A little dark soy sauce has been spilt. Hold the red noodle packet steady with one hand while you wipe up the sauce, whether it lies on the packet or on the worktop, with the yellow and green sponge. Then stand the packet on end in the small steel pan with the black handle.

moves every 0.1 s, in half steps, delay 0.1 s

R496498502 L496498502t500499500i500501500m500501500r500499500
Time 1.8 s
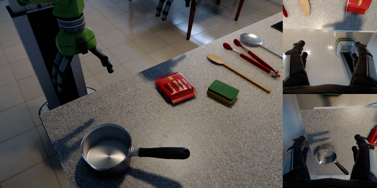C546 R460605373500600500583500556126t518426647i518574647m482574647r482426647e403558423 L533599463500600500417500444126t518574647i518426647m482426647r482574647e471563500

R497500503497496499500t500506500i500494500m500494500r500506500 L500500496499498498500t500494500i500506500m500506500r500494500
R498500505495488498500t500512500i500489500m500489500r500511500 L508502484496498495500t500488500i500512500m500512500r500488500
R500502506491474495500t500511500i500489500m500489500r500511500 L518508464492496492500t500489500i500511500m500511500r500489500
R504502509485460491500t500509499i500490499m500490499r500510499 L529514445488494488500t500491500i500511500m500511500r500489500
R505506513478446490500t500506500i500489500m500489500r500511500 L540522425487490484500t500494500i500511500m500511500r500489500
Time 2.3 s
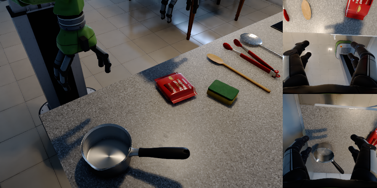C546 R460605373503600496575501566108t518438647i518562647m482562647r482438647e402559425 L537601458503600497418501442107t518562647i518438647m482438647r482562647e473565499

R509506516474436489500t500505500i500489500m500489500r500511500 L549526410483488481500t500495500i500504500m500504500r500496500
R513506521470432491500t500505500i500488500m500488500r500512500 L553528404480486478500t500495500i500504500m500504500r500496500
R517506521467430494500t500507500i500489500m500489500r500511500 L554528402477488477500t500501500
R519508525466432497500t500508500i500489500m500489500r500511500 L554528402477488477500t500496501i500516500m500516500r500484500
R522508526462432498500t500508500i500488500m500488500r500512500 L556528401476488478500t500500499i500502500m500502500r500498500
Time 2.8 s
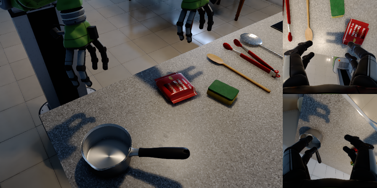C546 R465607377518595476528518594081t518448647i518545647m482545647r482455647e395571435 L551608434519597484425503434092t518556647i518447647m482447647r482553647e480573489

R525508529461434501500t500509500i500488500m500488500r500512500 L556528401476488478500t500498500i500502500m500502500r500498500
R527508528458436504500t500509500i500488500m500488500r500512500e474528541 L555528399476488478500t500498499i500494499m500494499r500506499
R529508529455438506500t500509500i500488500m500488500r500512500 L552526407476488478500
R530508531454440508500t500511500i500488500m500488500r500512500 L544524419479490481500
R534506534453442511500t500512500i500487500m500487500r500513500 L532516437483492485500i500499500m500499500r500501500
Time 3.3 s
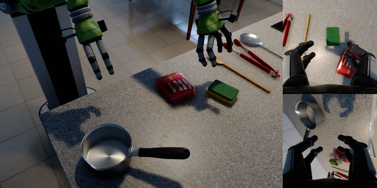C546 R473609384534584458473551582049t518462647i518527647m482527647r482473647e388579446 L566616409536588469434502425086t518552646i518449646m482449646r482551646e485575479

R534508534449444513500t500512500i500489500m500489500r500511500 L520510455486496488500
R536510535448446515500t500512500i500494500m500494500r500506500 L512506476
R537510537444448517500t500513500i500496500m500496500r500504500 L503502492496498495500
R539508536443450519500t500504499i500493498m500493498r500507498
R540510538442454522500t500511495i500481492m500481492r500519492
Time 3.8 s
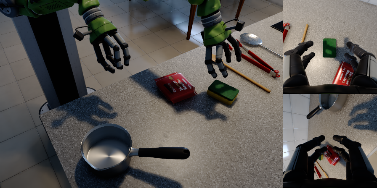C546 R483610392548567443435571529017t518482647i518515647m482515647r482485647e384587454 L571618401543583465436500423087t518551646i518448646m482448646r482552646e487573475

R543508536440458523500t500501500i500499500m500499500r500501500
R545510540438460524500t500507499i500495498m500495498r500505498
R547510539437462526500t500497503i500510504m500508503r500492503
R547510541437466526500t500499501
R549508540436470529500
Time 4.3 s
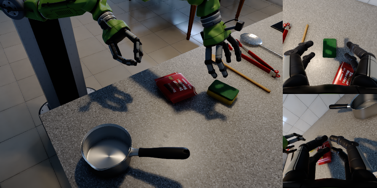C546 R496613401557545432421552468007t518486646i518509645m482510645r482490645e384592460 L571618401543583465436500423087t518551646i518448646m482448646r482552646e487574475

R548508543434474530500
R547506541438476528500m500501500r500499500
R541508537445480525500i500501500
R530506526456486518500
R520504518469492513500
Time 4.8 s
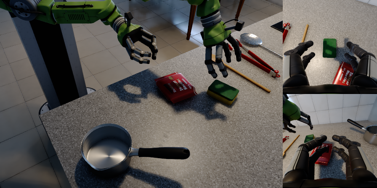C546 R509614411564522426424506436013t518485646i518514647m482514647r482486647e391595463 L571618401543583465436500423087t518551646i518448646m482448646r482552646e487574475

R511500511483496507500
R502498506494498502500
hold
hold
hold
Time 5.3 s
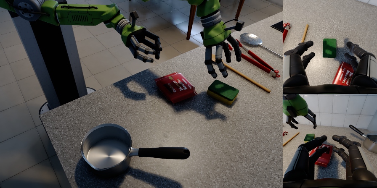C546 R511615413565517426425495434013t518485646i518514647m482514647r482486647e393595464 L571618401543583465436500423087t518551646i518448646m482448646r482552646e487574475

hold
L496496502
R494496500 L494494500
hold
hold
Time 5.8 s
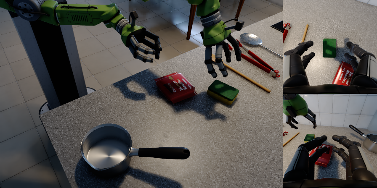C546 R511614412565517426425495433013t518485646i518514647m482514647r482486647e393595464 L571618401543583464436500423087t518551646i518448646m482448646r482552646e486574475

L494498502
hold
L496500502
R496510502e504506498 L498508501e504506498
R496526500e502524499 L498526501e504524498
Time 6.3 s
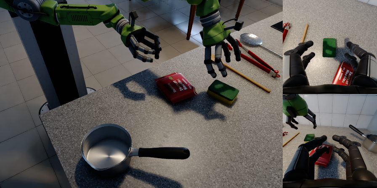C546 R511614412565517426425495434013t518485646i518514647m482514647r482486647e393595464 L570618401543583464436500423087t518551646i518448646m482448646r482552646e486574475

R496542500e502540499 L496542502e502540499
R497546499e504546498 L496546502e502544499
R498540501e504544498 L496538502e502540499
R498526501e502532499 L496524502e502528499
L496508502
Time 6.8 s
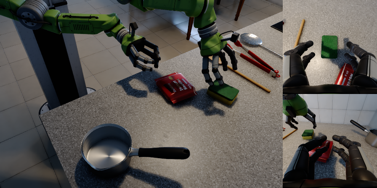C546 R511625412565517426425495434013t518485646i518514647m482514647r482486647e393604464 L570628401543583465436500423087t518551646i518448646m482448646r482552646e486583475

hold
hold
hold
hold
L500506500
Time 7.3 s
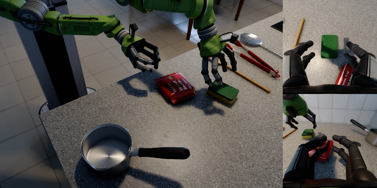C546 R511625412565517426425495434013t518485646i518514647m482514647r482486647e393606464 L570629401543583464436500423087t518551646i518448646m482448646r482552646e486585475

L501512497
R496498502 L505524496500502500500
L507532495t500497500i500503500m500503500r500497500
L507540497t500494500i500506500m500506500r500495500
L507540497t500492500i500508500m500508500r500492500
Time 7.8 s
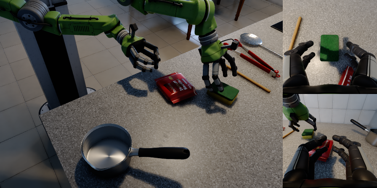C546 R511625412565517426425495434013t518485646i518514647m482514647r482486647e393606464 L572635400542583464436500424084t518550646i518450646m482450646r482550646e488585474

L503534497t500490500i500511500m500511500r500488500
L500524500i500511500m500511500r500489500
L496512502t500495500i500505500m500505500r500495500
L496506502t500496500i500504500m500504500r500496500
Li500505500m500506500r500494500
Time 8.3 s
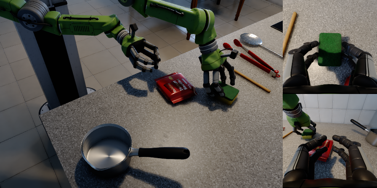C546 R511625412565517426425495434013t518485646i518514647m482514647r482486647e393606464 L573642399543583464435500424060t518538646i518462646m482461646r482539646e489585473

Li500502500m500502500r500498500
Lt500497500i500504500m500505500r500495500
Lt500500501i500499500m500501500r500498500
hold
Lt500501500m500501500
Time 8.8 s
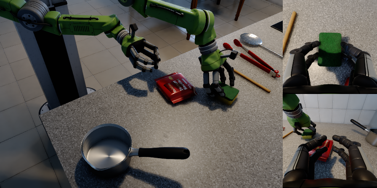C546 R511625412565517426425495434013t518485646i518514647m482514647r482486647e393606464 L573642399543583464435500424055t518536647i518465646m482463647r482537647e489585473

Lm500502500
L491498510r500498500
L487498521
L476500536m500503500
L469500550
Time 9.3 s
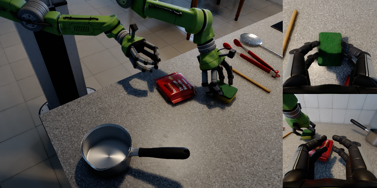C546 R511626412565518426425495434013t518485646i518514647m482514647r482486647e393606464 L572642401543583464436500424056t518536647i518464646m482463647r482537647e488587475

L462500564r500497500
L459498569m500503500
L464500558501502502500
L473500544502500506500t500503500i500497500m500499500r500500499
L485500526509500511500t500507500i500493500m500494500r500505500
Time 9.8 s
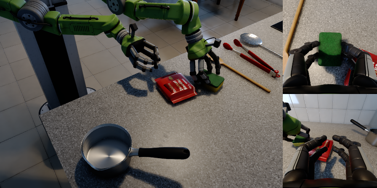C546 R510625413565517426425495434013t518485646i518514647m482514647r482486647e393606464 L563642416542583464435500424056t518536647i518464646m482464647r482537647e478600486

L494502511515500515500t500506500m500493500r500506500
L501502502520500522500m500494500r500505500
L503502497522500528500m500497500
R498498501 L503498497522500528500m500499500r500501500
R502498504 L501496497522500526500t500497500i500503500m500503500r500497500
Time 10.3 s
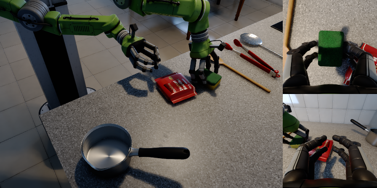C546 R511626412565518426425495434013t518485646i518514647m482514647r482486647e393606464 L563644418526594477435499424069t518543647i518458646m482457647r482543646e484591482

R509500507 L499496498517500521500t500491500i500509500m500509500r500491500
R520500511 L499494498512500514500t500498500i500502500m500502500r500498500
R532504515501500497500 Lt500495499i500509499m500508499r500492499
R543504519 L496498502503500501500t500496500i500504500m500504500r500496500
R550508522501500497500 Lt500495500i500505500m500505500r500495500
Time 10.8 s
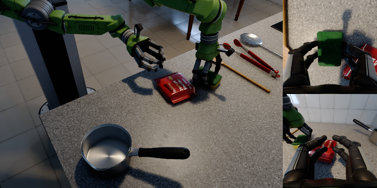C546 R516626415565517426425496434013t518485646i518514647m482514647r482486647e398605465 L563644418513598488435500424058t518537646i518463646m482462646r482538646e495574474

R551506524 L496496502t500495500i500504500m500505500r500495500
R547508519502500499500 L494494502t500499500i500501500m500502500r500499500
R540510514504500498500 L494488502t500494499i500509499m500509499r500492499
R532514508 L494476502t500489498i500515497m500515497r500485497
R520516502 L494462500500502500500t500487497i500519496m500519496r500481496
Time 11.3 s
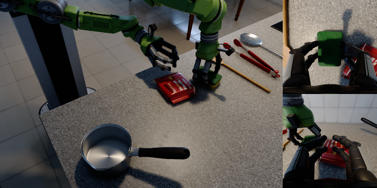C546 R529629419564517425425498434013t518485646i518514647m482514647r482486647e412599467 L563643418514598488435500424052t518534647i518466646m482466647r482535646e494574474

R510514498 L489448494500508500500t500487497i500518496m500518496r500482496
R503512497 L480440482501514502500t500491499i500512498m500512498r500488498
R498508496 L465442469500522500500t500494499i500507499m500508499r500492499e491476484
R498506496 L452450457500530500500t500496500i500504500m500505500r500495500e485484480
L438464450500536500500t500497500i500503500m500504500r500496500e479492476
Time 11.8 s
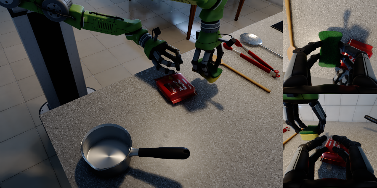C546 R532633419565517426425498434013t518485646i518514647m482514647r482486647e418597466 L559630413512598487427500432037t518527646i518474646m482473646r482528646e493570473

L427474444500536500500t500498500i500502500m500503500r500496500e474496474
L418488448500530500500t500498500r500496500e465510478
L412498456501522502500i500503499m500503499r500496499e461518484
L413504469501514502500i500503499r500496499
L419506477500510500500t500498499m500504499r500497499
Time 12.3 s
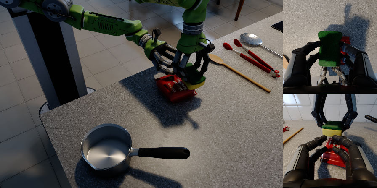C546 R532633418565517426425498434013t518485646i518514647m482514647r482486647e418597466 L540627400508598484412500453043t518529647i518470647m482469647r482531647e484572468

L430508488m500504499
L446508496i500504499
L466508501501500502500i500504500
L480508504
L491504504i500504500
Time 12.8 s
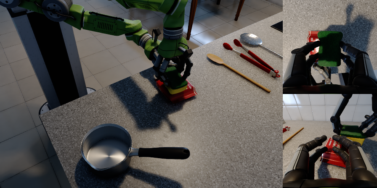C546 R532633418565517426425498434013t518485646i518514647m482514647r482486647e418597466 L527629398508598484410500456046t518531647i518468647m482468647r482532647e475578469

L494500502
hold
hold
Lt500497500
hold
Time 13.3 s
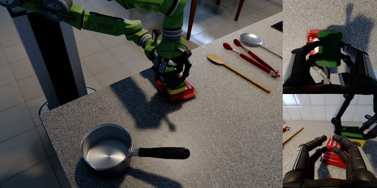C546 R532633418565517426425498434013t518485646i518514647m482514647r482486647e418597466 L526629398508598484410500456046t518531647i518468647m482468647r482532647e475578469

R494496502 Lm500504499
hold
hold
hold
R496502500 L496500502
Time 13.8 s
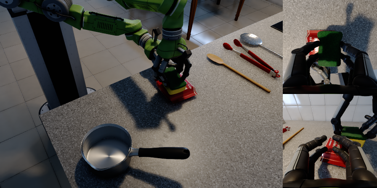C546 R532633419565517426425498434013t518485646i518514647m482514647r482486647e418597466 L526629398507598484410500456047t518531647i518468647m482467647r482532647e475578469

R496506500 L496502502
R496510500 L497512503497500499500
R497512499 L497522503495500498500
R498512501 L498530505494500496500
R496506502 L498532505494500496500
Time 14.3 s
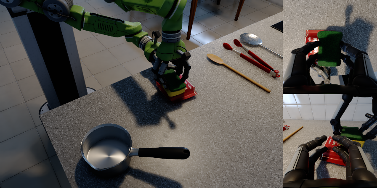C546 R532636418565517426425498434013t518485646i518514647m482514647r482486647e419597466 L526633398508598482410499456047t518531647i518468647m482467647r482532647e474580470

R496502502 L497524503
L497512503
R496502500 L499504503499500498500
L503502503
L509500505
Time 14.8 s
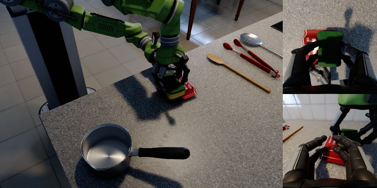C546 R532636418565517426425498434013t518485646i518514647m482515647r482486647e420597466 L526637399510597479410500456047t518531647i518468647m482467647r482532647e473585472

L516498508
L522498510
L524496512
L524496512
L522498510
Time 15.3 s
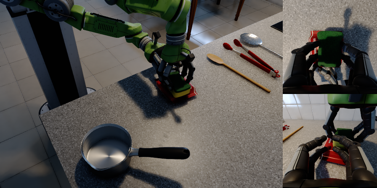C546 R532636418565517426425498434013t518485646i518514647m482514647r482485647e420597466 L532636401510597480410500456047t518531647i518468647m482467647r482532647e475584473

L518498508
L516494502
L517484493
L518474486
L528464480
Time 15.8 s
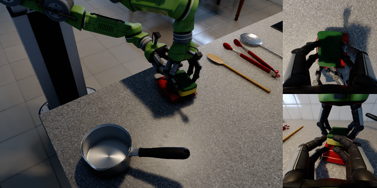C546 R532636418565517426425498434013t518485646i518514647m482514647r482485647e420597466 L537635401510597480410500456047t518531647i518468647m482467647r482532647e479581472

L537464480
L538470482
L530482488
L517490493
hold
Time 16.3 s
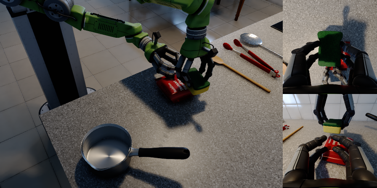C546 R532636418565517426425498434013t518485646i518514647m482514646r482485647e419597466 L546629397510597480410500456047t518531647i518468647m482467647r482532647e486570466

hold
hold
L494502511499500503500
L491510521498500505500
L490520532495500509500
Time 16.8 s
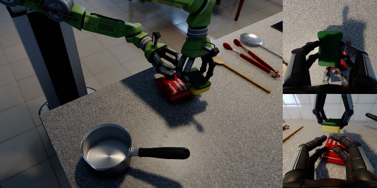C546 R532636418565517426425498434013t518485646i518514647m482514646r482485647e419597466 L546629398509597479410499456047t518531647i518468647m482467647r482532647e487569466

Rm500501500 L489528535494500511500e501536528
L490532532496500510500
L491530519497500508500
L493520509
L494510502
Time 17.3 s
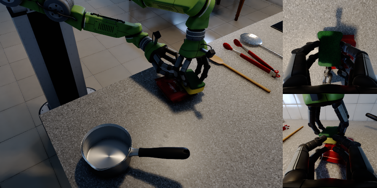C546 R532636418565517426425498434013t518485646i518514647m482515646r482485647e419597466 L544636404502597475411490456047t518531647i518468647m482467647r482532647e486577473

L495502498500502500500
L495496493501504497500
L491486489504508494500
L484476483504514490500
Rm500500501 L467472479507530486500
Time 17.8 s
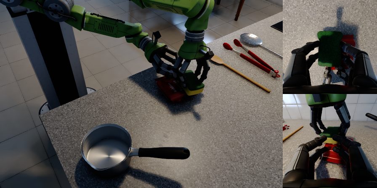C546 R532636418565517426425498434013t518485646i518514647m482515646r482485647e419597466 L543635402503597477409493460047t518531647i518468647m482467647r482532647e486577472

L447474477508546484500
L429482475512556482500
L418496480514560481500
L419506488515558483500
Rm500501500 L426512500515552483500
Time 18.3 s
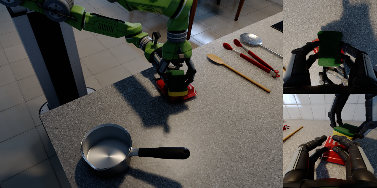C546 R532636418565517426425498434013t518485646i518514647m482514647r482485647e419597466 L528632397509598483401510502047t518531647i518468647m482467647r482532647e477580469

L443518513514538488500
L461522521510524492500e472536512
Re501494497 L482522520505512496500e488528512
Rm500501500 L495520515e497518508
L501510508e503504501
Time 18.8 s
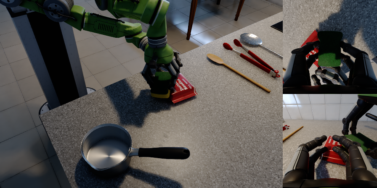C546 R532636418565517426425498434013t518485646i518514647m482514647r482485647e419597466 L518637400514598488406517528047t518531647i518468647m482467647r482532647e467589471

L500506504502500499500e501502497
L498502501505502496500e500500494
L497502497507502491500
L497502493509504485500
L499502492509506481500
